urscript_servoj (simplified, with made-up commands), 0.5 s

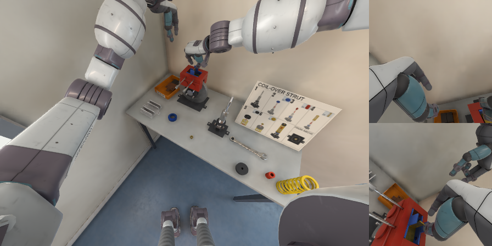R joints -53 139 56 105 44 -32 44, 805 -106 314, 40 -14 -91, 66 73 18, 8, tips 21 38 153, 23 79 155, 9 54 91. L joints 82 14 -36 76 44 -79 14, 913 2 416, 6 -16 -99, -91 39 -12, 23, tips 21 -28 153, 23 -88 155, 9 -54 93. Torso joints 518. Base. Camera 157 -5 717, 54 -4 -84, -7 -100 0
right: servoj([-0.9311, 2.4310, 0.9805, 1.8365, 0.7679, -0.5617, 0.7727])
right: rq_move(237)
right: set_thumb([0.021, 0.038, 0.153])
right: set_index([0.023, 0.079, 0.155])
right: set_middle([0.009, 0.054, 0.091])
left: servoj([1.4377, 0.2411, -0.6256, 1.3233, 0.7630, -1.3862, 0.2475])
left: rq_move(206)
left: set_thumb([0.021, -0.028, 0.153])
left: set_index([0.023, -0.088, 0.155])
left: set_middle([0.009, -0.054, 0.093])
set_torso([0.518])
set_base([0.000, 0.000, 0.0000])

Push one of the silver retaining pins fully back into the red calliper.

right: servoj([-0.9373, 2.4277, 0.9979, 1.8785, 0.7649, -0.6096, 0.7728])
right: rq_move(254)
right: set_thumb([0.021, 0.043, 0.153])
right: set_index([0.024, 0.072, 0.155])
right: set_middle([0.009, 0.054, 0.092])
left: set_thumb([0.021, -0.027, 0.153])
left: set_index([0.022, -0.088, 0.155])
left: set_middle([0.008, -0.054, 0.093])
set_base([0.000, 0.000, 0.0003])
